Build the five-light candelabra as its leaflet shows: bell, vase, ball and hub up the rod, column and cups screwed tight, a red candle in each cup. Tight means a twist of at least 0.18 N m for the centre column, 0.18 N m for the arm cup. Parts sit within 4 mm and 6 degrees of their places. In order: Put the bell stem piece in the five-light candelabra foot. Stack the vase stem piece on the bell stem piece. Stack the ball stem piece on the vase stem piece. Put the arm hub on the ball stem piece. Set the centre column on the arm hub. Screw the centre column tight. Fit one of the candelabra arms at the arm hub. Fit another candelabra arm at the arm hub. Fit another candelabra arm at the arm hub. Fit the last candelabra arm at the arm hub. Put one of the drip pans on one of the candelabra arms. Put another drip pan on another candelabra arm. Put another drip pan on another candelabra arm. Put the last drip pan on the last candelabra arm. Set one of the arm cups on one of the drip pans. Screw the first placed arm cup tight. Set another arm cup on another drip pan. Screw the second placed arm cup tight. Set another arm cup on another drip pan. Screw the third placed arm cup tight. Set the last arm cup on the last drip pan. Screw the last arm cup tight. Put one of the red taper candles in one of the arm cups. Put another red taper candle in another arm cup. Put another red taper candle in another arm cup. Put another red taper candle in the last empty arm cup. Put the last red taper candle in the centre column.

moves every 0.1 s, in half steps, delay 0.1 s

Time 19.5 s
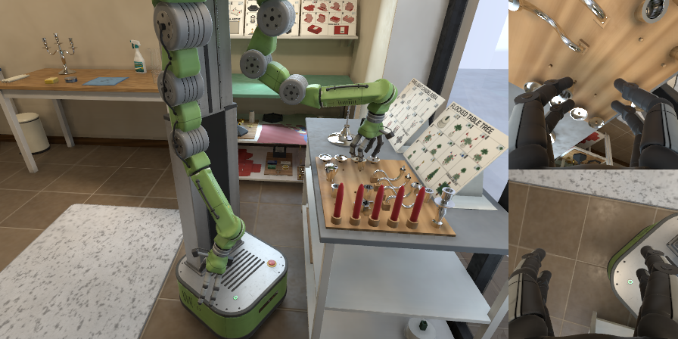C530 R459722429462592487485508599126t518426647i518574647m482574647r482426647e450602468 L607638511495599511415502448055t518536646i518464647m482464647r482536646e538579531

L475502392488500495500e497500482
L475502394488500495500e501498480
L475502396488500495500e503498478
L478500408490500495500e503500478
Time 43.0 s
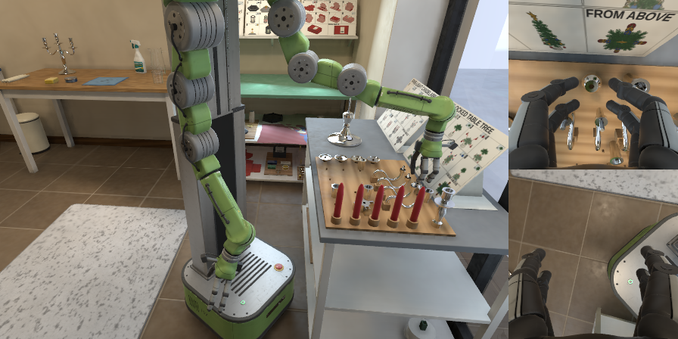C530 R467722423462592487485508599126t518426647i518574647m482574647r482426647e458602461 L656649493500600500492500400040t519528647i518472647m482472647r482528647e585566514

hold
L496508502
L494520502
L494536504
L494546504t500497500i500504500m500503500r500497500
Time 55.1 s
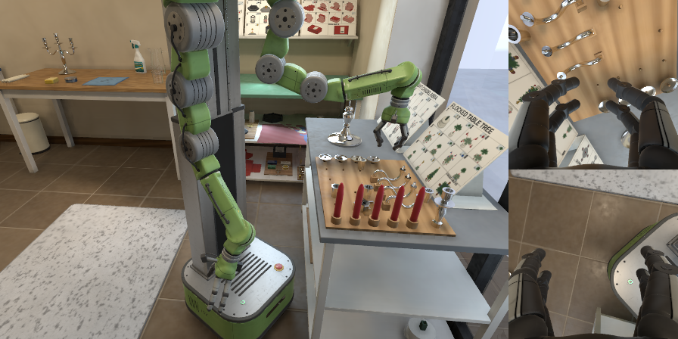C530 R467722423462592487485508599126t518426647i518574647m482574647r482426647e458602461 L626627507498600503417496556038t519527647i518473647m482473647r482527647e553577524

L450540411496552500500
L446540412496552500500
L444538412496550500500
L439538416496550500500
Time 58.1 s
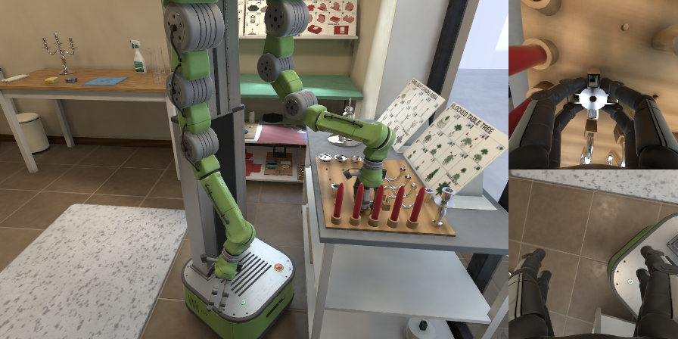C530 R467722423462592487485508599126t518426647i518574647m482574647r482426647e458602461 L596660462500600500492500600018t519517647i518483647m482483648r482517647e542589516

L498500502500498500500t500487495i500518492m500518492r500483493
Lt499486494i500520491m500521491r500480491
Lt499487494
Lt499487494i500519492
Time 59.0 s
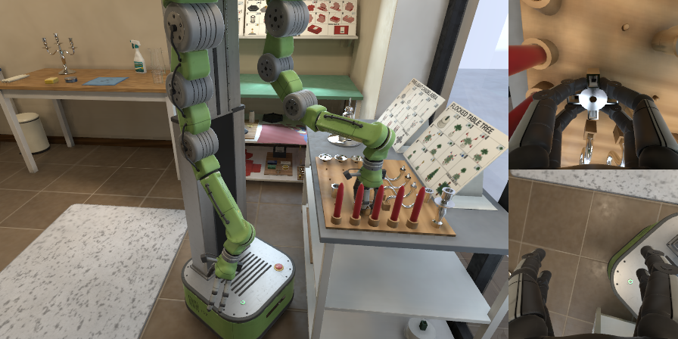C530 R467723423462592487485508599126t518426647i518574647m482574647r482426647e458602461 L596660462500600500492500600011t519513646i518486646m482486646r482514646e542589516

L517420517500504500500m500519492
L530406532500504500500
L541404543500504500500
L549408551500506500500
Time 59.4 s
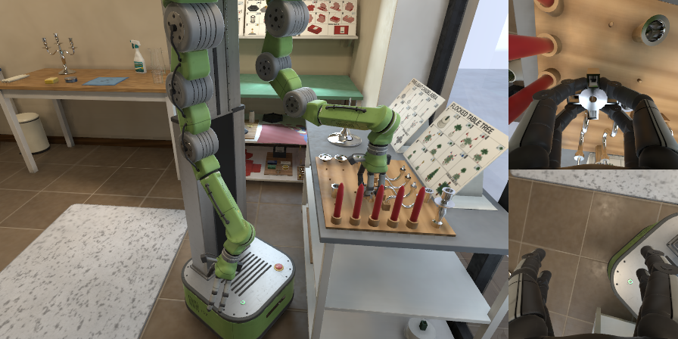C530 R467723423462592487485508599126t518426647i518574647m482574647r482426647e458602461 L599645465500600500494500600011t519513646i518486646m482486646r482514646e543586518

L554418562502506500500
L558426570502506500500
L557436578
L557444584500504500500
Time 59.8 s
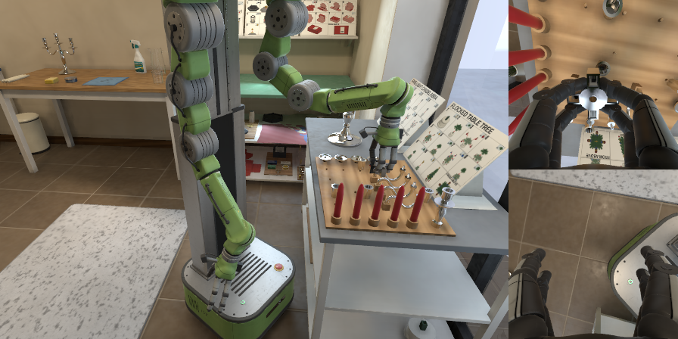C530 R467723423462592487485508599126t518426647i518574647m482574647r482426647e458602461 L610628477500600500498500600011t519513646i518486646m482487646r482514646e546580519

L554452590502506500500
L550456593502506500500
L548458595502506498500
L546460597502506498500
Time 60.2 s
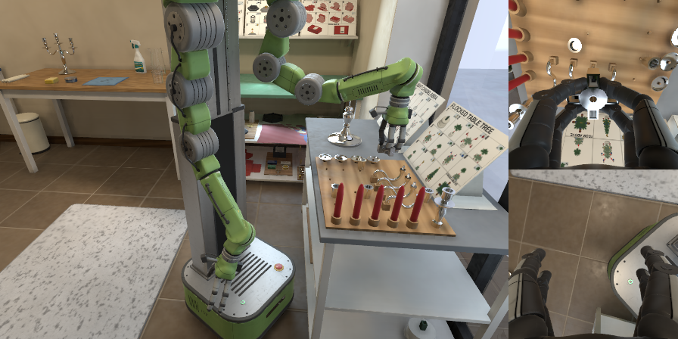C530 R467722423462592487485508599126t518426647i518574647m482574647r482426647e458602461 L621618495499600500501500600011t519513646i518486646m482487646r482514646e552575522

L542462599m500518493r500483493e525468522
Re500500498 L540462601500504500500e524458526
L535466605500506500500
L531468606502506500500
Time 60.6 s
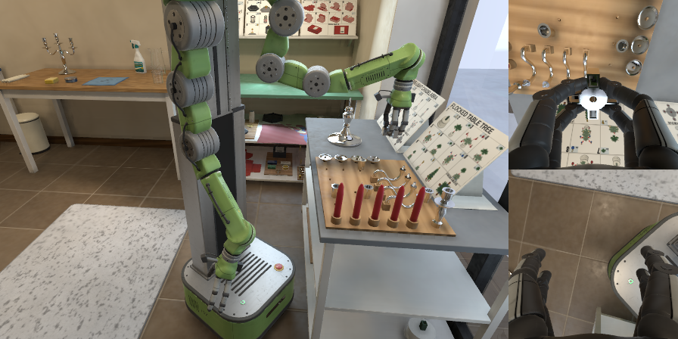C530 R467722423463592487485508599126t518426647i518574647m482574647r482426647e459601461 L631610515500600500505500600011t519513646i518486646m482487646r482514646e558569526

L527466606502506498500e526476530
L523470606502504498500t499487494i500519492m500517492r500484493e524478532
L515472607502504498500e524480536
L509476611502506500500m500517493r500484494e520478537
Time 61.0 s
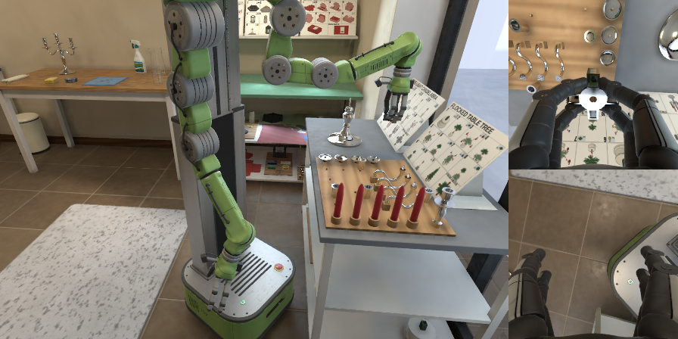C530 R467722423462592487485508599126t518426647i518574647m482574647r482426647e458601461 L637604538500600499509501600011t519513646i518486646m482487646r482514646e564563533

Re496504504 L501478612502506498500e515478539
L495480612502504498500r500484493
L487482611502504498500
L483482611502506498500e505484542
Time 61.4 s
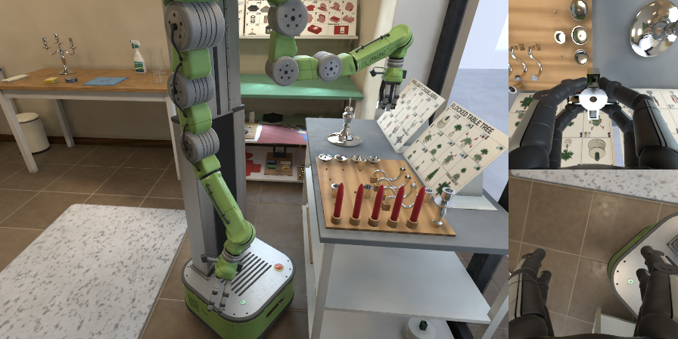C530 R467723424462592487485508599126t518426647i518574647m482574647r482426647e458602461 L638601561499600500513500599011t519513646i518486646m482487646r482514646e567559541

L477488611502506500500e503480544
L477486611502504500500e505482546
L479490609502504500500e509492551
L481492611502506498500i501518493m501516493r501485494e512494555
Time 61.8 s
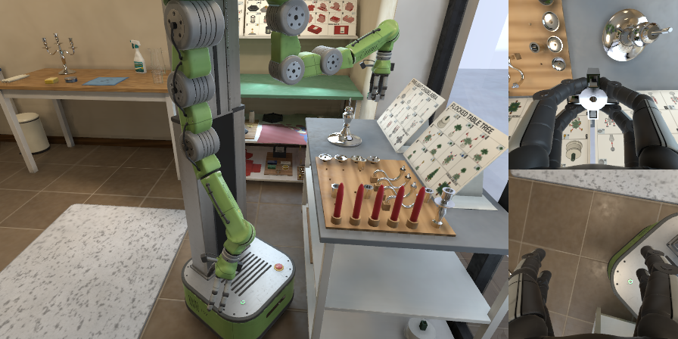C530 R467722423462592487485508599126t518426647i518574647m482574647r482426647e459601461 L635598584499600500517500599011t519513646i518486646m482487646r482514646e569556551

L483496611502506498500
L485498611502504498500
L489502612502504500500
L489506610502504500500
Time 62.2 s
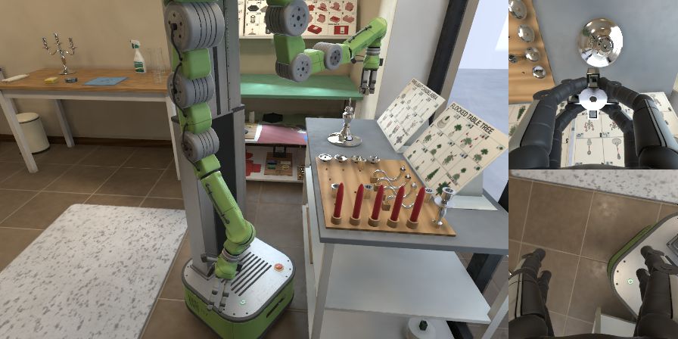C530 R467722424462592487485508599126t518426647i518574647m482574647r482426647e458602461 L631597608500600499520501598011t519513646i518486646m482486646r482514646e572554563

L492508594502504498500
L493508572502504498500t499488495i501517493m501515494r501486495
L496502538
L497498510i501517493m501515494
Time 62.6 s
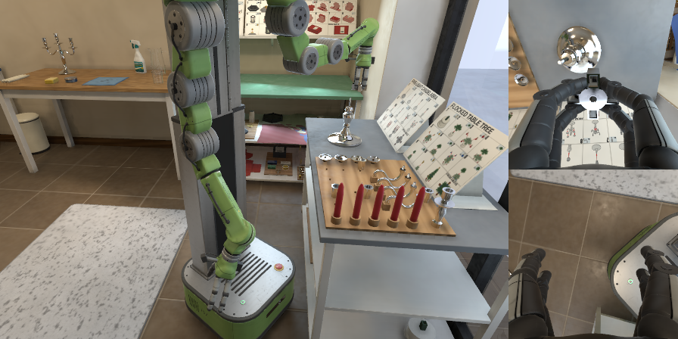C530 R467722424462592487485508599126t518426647i518574647m482574647r482426647e458602461 L630600628499600499524501597011t519513646i518486646m482486646r482514646e575551576

Li501517493m501515494r501486494
L500498496502500498500i501516493m501514494r501487495
Lt499489495i501516493m501514494r501487495
hold
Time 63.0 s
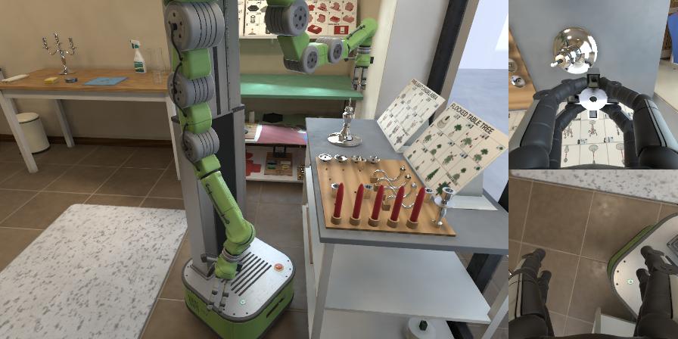C530 R467722423462592487485508599126t518426647i518574647m482574647r482426647e458602461 L630599629500600500524500597011t519513646i518486646m482486646r482514646e575551576

hold
hold
hold
L498496496
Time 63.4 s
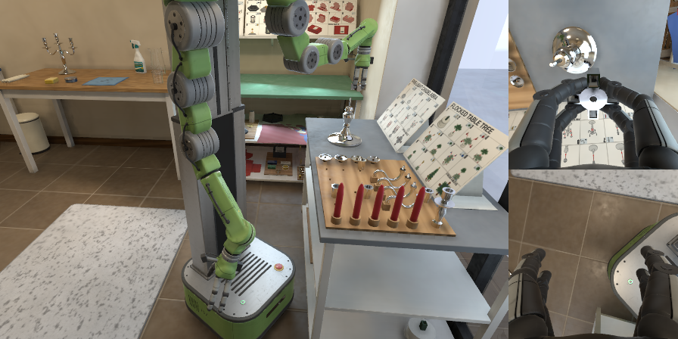C530 R467722424462592487485508599126t518426647i518574647m482574647r482426647e458602461 L630600629500600500524500597011t519513646i518486646m482486646r482514646e575551576

hold
hold
hold
B503496500
B510486500
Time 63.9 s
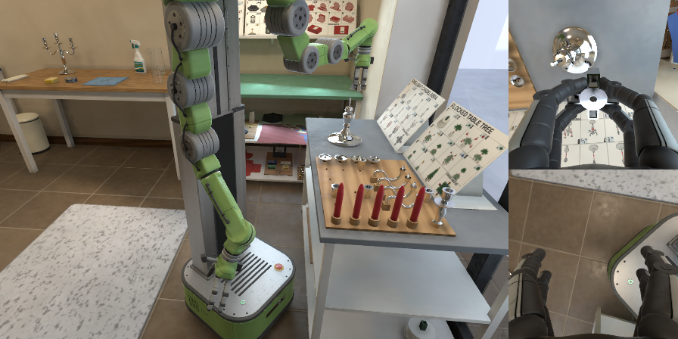C530 R467722424462592487485508599126t518426647i518574647m482574647r482426647e458602461 L630600629500600500524500597011t519513646i518486646m482486646r482514646e575551576

B518474500
B523466500
B522467500
B516477500
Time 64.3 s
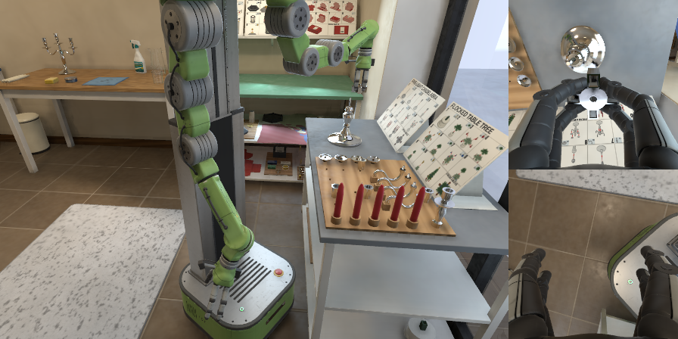C530 R466722413463592487485508599126t518426647i518574647m482574647r482426647e457602450 L629600619500600500524500597011t519513646i518486646m482486646r482514646e574552565

hold
hold
hold
L499506510
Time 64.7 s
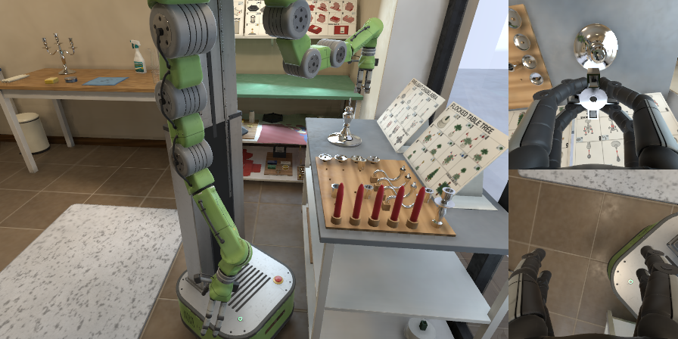C530 R465723405462592488486507599126t518426647i518574647m482574647r482426647e456602443 L628599609500600501524499597011t519513646i518486646m482486646r482514646e574551558

hold
hold
hold
hold
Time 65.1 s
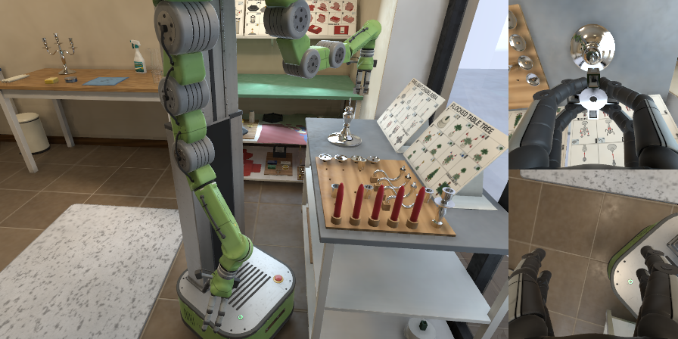C530 R465722406463592487485508599126t518426647i518574647m482574647r482426647e457602444 L628600612500600500524500597011t519513646i518486646m482486646r482514646e573552558

hold
hold
L488502505
L474502504
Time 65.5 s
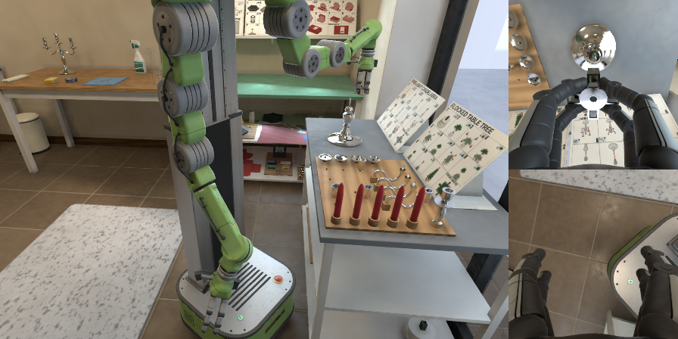C530 R465722406462592487485508599126t518426647i518574647m482574647r482426647e456602443 L628600611500600500524500597011t519513646i518486646m482486646r482514646e574551558

L455506507500500500500
L445510512
L455518513
L475520508
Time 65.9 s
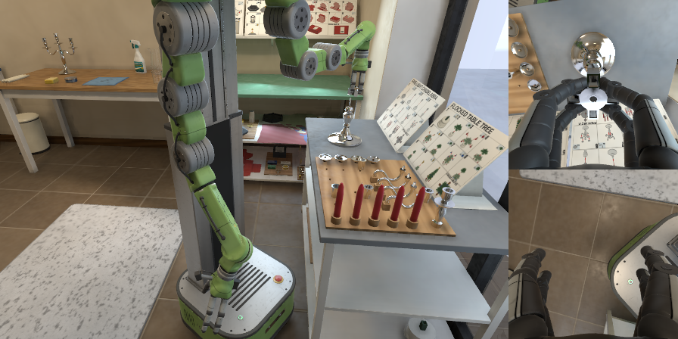C530 R465722406462592487485508599126t518426647i518574647m482574647r482426647e456602443 L621602613500600500524500597011t519513646i518486646m482486646r482514646e569555558

L492514503
L498504500500500502500
hold
Lt499488495i501516493m501514495r501487495
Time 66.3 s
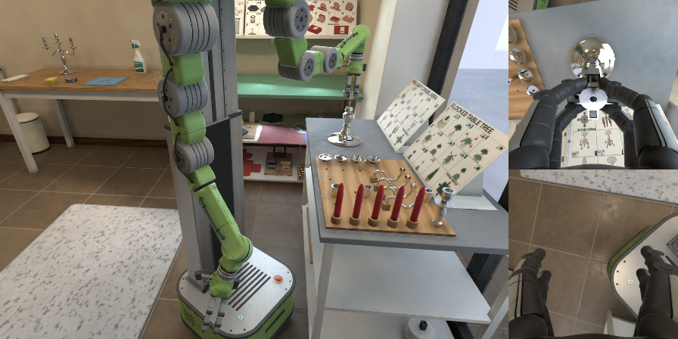C530 R465722406462592487485508599126t518426647i518574647m482574647r482426647e456602443 L618605615500600500524500597011t519513646i518486646m482486646r482514646e567557558

Li501516493m501514495r501487495
L498498498i501516493m501514495r501487495
L498500498i501516493m501514494r501487495
L498500496i501516493m501513494r501488495
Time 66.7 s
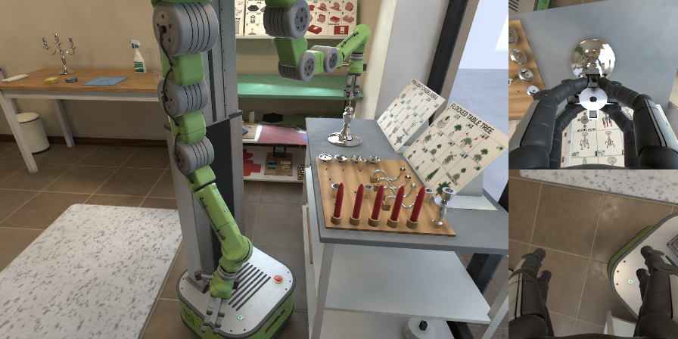C530 R465722406462592487485508599126t518426647i518574647m482574647r482426647e456602443 L618605615499600500524500597011t519513646i518486646m482486647r482514646e567556558

L498504494i501515493m501513494r501488495
L498512496t499489495i501515494m501513495r501488495
L498514498i501516494m501513495r501488495
Lt499488495i501517493m501514494r501487495
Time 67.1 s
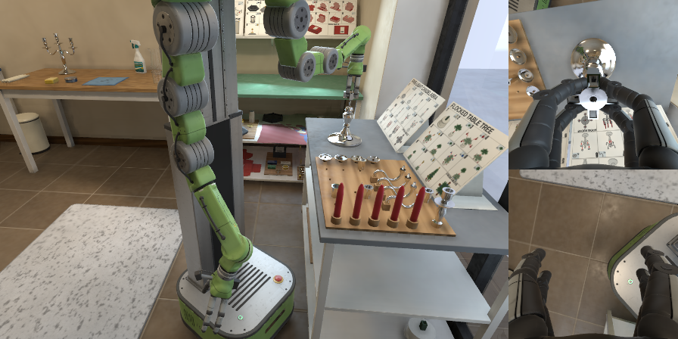C530 R465722406462592487485508599126t518426647i518574647m482574647r482426647e456602443 L618606614499600500524500597011t519513646i518486646m482486646r482514646e567558558

Li501517493m501515494r501486495
Li501517493m501515494r501486495
Li501517493m501515494r501487495
L498502498i501517493m501514495r501487495
L498510498i501516493m501514495r501487495
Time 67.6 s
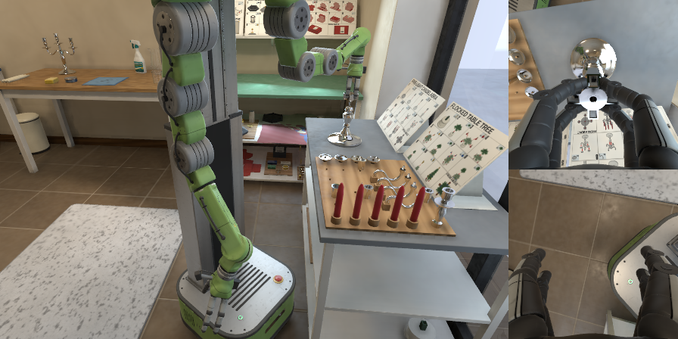C530 R465722406462592487485508599126t518426647i518574647m482574647r482426647e456602443 L618607614499600500524500597011t519513646i518486646m482486646r482514646e567558558

L498522500i501516493m501514495r501488495
L498536500i501516493m501513494r501488495
L498538500i501515493m501513494r501488495
L498530500i501515494m501513495r501489496
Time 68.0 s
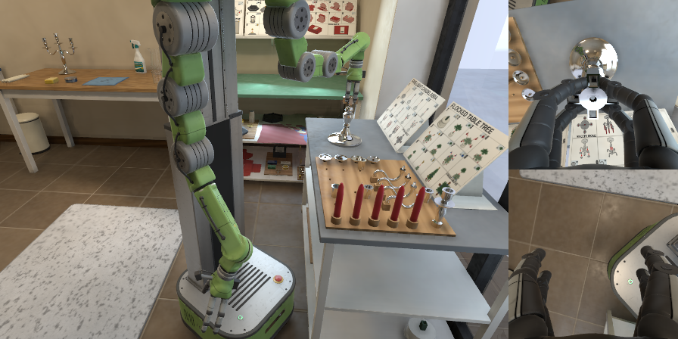C530 R465722406462592487485508599126t518426647i518574647m482574647r482426647e456602443 L618614614499600500524501597011t519513646i518486646m482486647r482514646e567560558

L498516498t499494498i501508497m501507498r501494498
L498506498t500501500i500501500m500500501r500500501
Li500499500m500499500r500501500
Lt500502500i500499500m500499500r500502500
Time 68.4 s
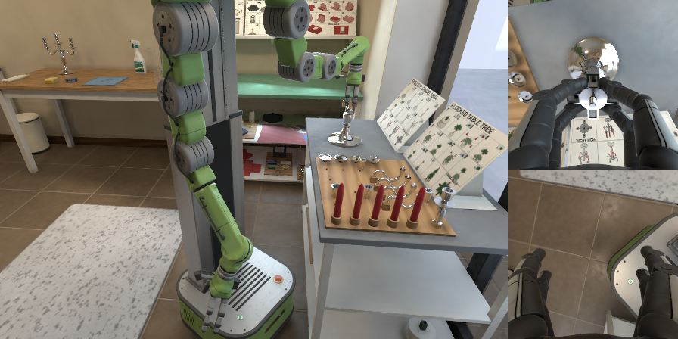C530 R465722406462592487485508599126t518426647i518574647m482574647r482426647e456602443 L618617614499600500524500597013t520514647i518485647m482485647r482515647e567563557

Lt500502500i500498500m500498500r500502500
Lt500503500i500497500m500497500r500503500
Lt499510500i500490500m500490500r500510500
Lt499513500i500487500m500488499r500513500
Lt499510500m500489499
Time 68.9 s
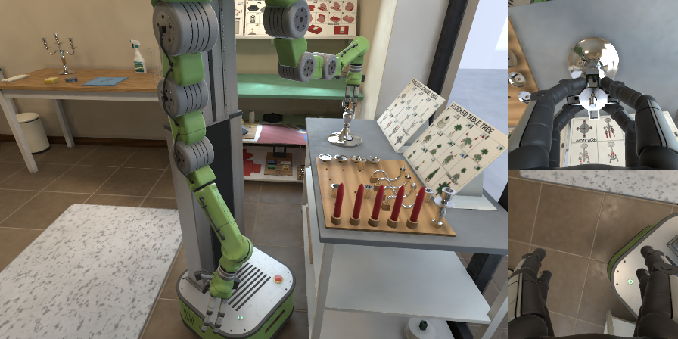C530 R465722406462592487485508599126t518426647i518574647m482574647r482426647e456602443 L618617614499600500524500597021t520518647i518482647m482481647r482519647e567563557

Lt499503500i500496500m500496500r500504500
Lr500499500
Lt500498500i500502500
hold
Lm500501500
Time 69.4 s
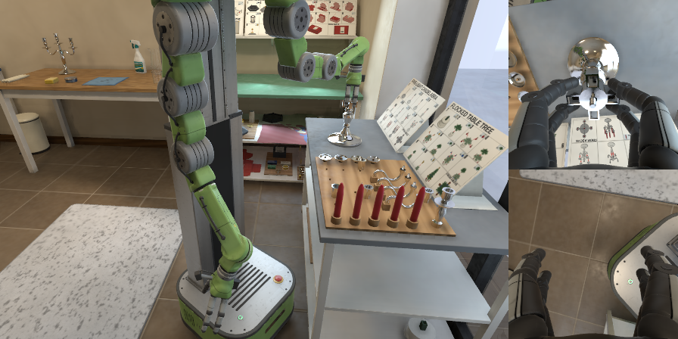C530 R465722406462592487485508599126t518426647i518574647m482574647r482426647e456602443 L618617614499600500524500597037t518526647i518473647m482473647r482527647e567563557

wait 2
L498472500
L498446496t500503500i500497500m500497500r500503500
L503422484t500509500i500492500m500492500r500508500
L508418462500498500500t500511500i500490500m500490500r500511500
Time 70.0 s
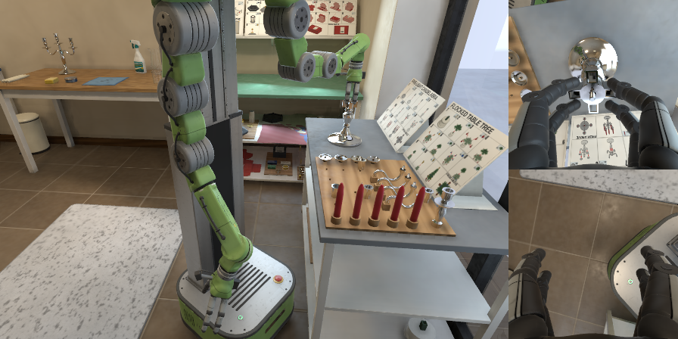C530 R465722406462592487485508599126t518426647i518574647m482574647r482426647e456602443 L618612614499600500524500597037t519526647i518473647m482474647r482526647e567560557

L518420437t500508500
L526434415498498500500i500495500m500495500r500505500
L531454400498496500500
L533472390
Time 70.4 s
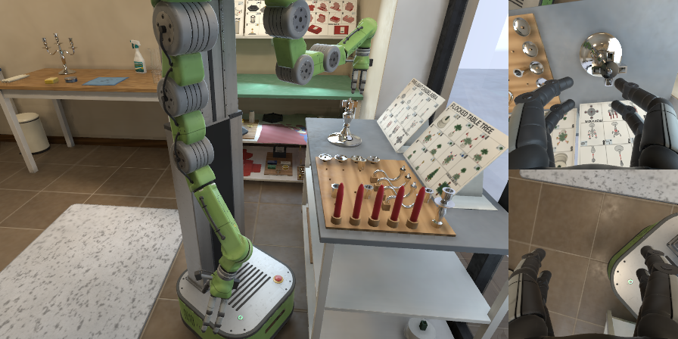C530 R465722406462592487485508599126t518426647i518574647m482574647r482426647e456602443 L621596602500600501523499597056t519537647i518464647m482464647r482536647e567554551

L533490386498498502500
L533504388498498502500
L531514388498496502500
L529518386
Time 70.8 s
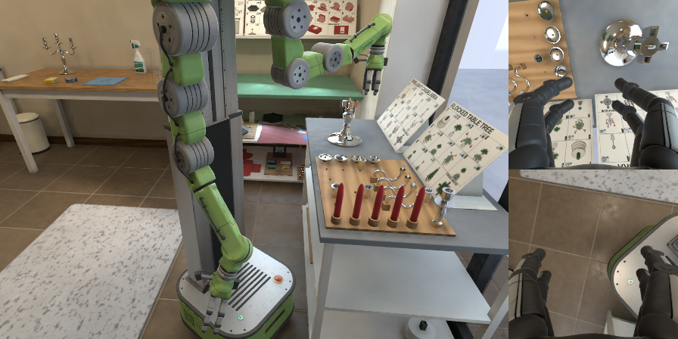C530 R465722406462592487485508599126t518426647i518574647m482574647r482426647e456602443 L629593580500600501520499598058t519537647i518463647m482463647r482537647e567552539

L527518386496496500500
L525518387
L521520387498496500500
L519520385
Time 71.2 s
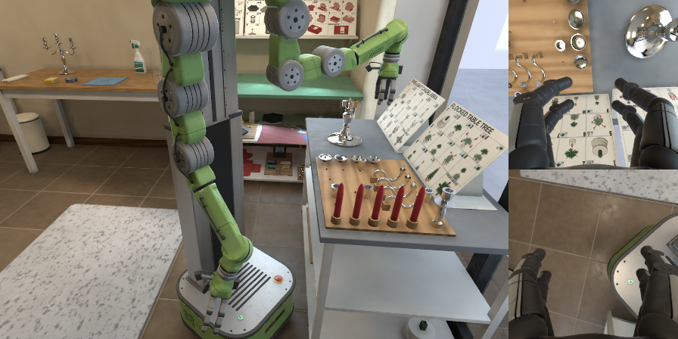C530 R465722406462592487485508599126t518426647i518574647m482574647r482426647e456602443 L635597556500600500518500598058t519537647i518463647m482463647r482537647e566554529

L518518385498498500500e499514458
L515516387498498500500e501514460
L513518387498496500500e502510462
L513518387e502506462
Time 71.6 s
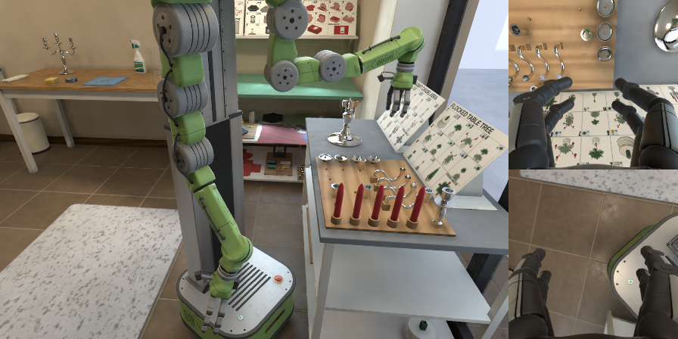C530 R465722406462592487485508599126t518426647i518574647m482574647r482426647e456602444 L639601533499600500516500599058t519537647i518463647m482463647r482537647e565556520

L513520387498498500500
L511520386498498498500
L511520386500496498500
L511520386
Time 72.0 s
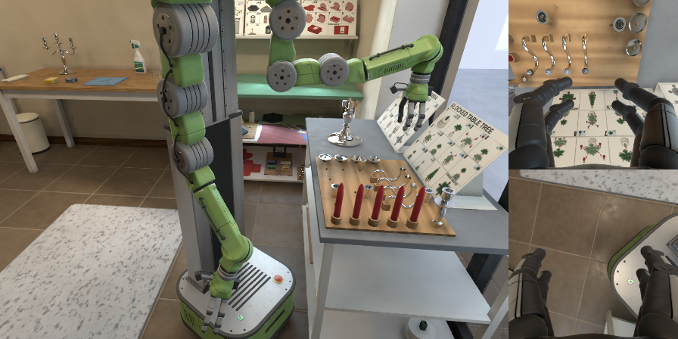C530 R465722406462592487485508599126t518426647i518574647m482574647r482426647e456602444 L642606509500600500514500599058t519537647i518463647m482463647r482537647e567557511

L511520386498498500500
L509520388498498500500
L509522388498496498500
L509524388498496498500
